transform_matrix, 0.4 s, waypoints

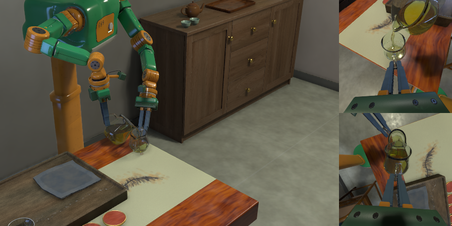R 312 -323 154, 8 7 -99, 74 -68 1, 8. L 379 -180 46, 16 -65 -74, -98 -22 -2, 8. Camera 1130 -1631 1002, -36 81 -47, 91 41 1
right matrix: 0.671 0.738 0.076 0.312 0.734 -0.675 0.069 -0.323 0.102 0.009 -0.995 0.154; gripper: 0.008
left matrix: 0.148 -0.975 0.163 0.379 -0.723 -0.219 -0.655 -0.180 0.675 -0.021 -0.738 0.046; gripper: 0.008

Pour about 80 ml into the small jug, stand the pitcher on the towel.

right matrix: 0.673 0.737 0.055 0.313 0.736 -0.675 0.049 -0.322 0.073 0.007 -0.997 0.158; gripper: 0.000
left matrix: 0.147 -0.975 0.164 0.379 -0.721 -0.219 -0.657 -0.179 0.677 -0.021 -0.736 0.047; gripper: 0.000
